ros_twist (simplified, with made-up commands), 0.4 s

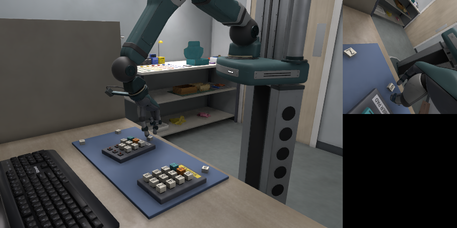R 477 192 42, -3 23 -97, -73 -67 -14, 15, tips 15 26 124, 15 68 126, 6 44 74. Camera 586 1008 365, -21 -93 -30, -98 22 0

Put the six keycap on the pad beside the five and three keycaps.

twist: {linear: {x: 0.008, y: -0.014, z: 0.000}, angular: {x: -0.05, y: -0.07, z: -0.15}}
gripper: {position: 0.015}
thumb: {thumb_x: 0.000, thumb_y: 0.000, thumb_z: 0.000}
index: {index_x: 0.000, index_y: 0.000, index_z: 0.000}
middle: {middle_x: 0.000, middle_y: 0.000, middle_z: 0.000}
